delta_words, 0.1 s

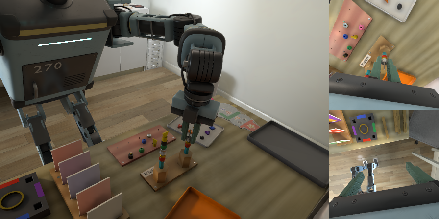R -455 234 370, 0 100 0, -74 0 -67, 110. L 105 397 479, 0 100 0, 91 0 -41, 16. Base. Camera 507, 5 55 84, 100 -9 0

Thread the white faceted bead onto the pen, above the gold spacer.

L right 0 open 10
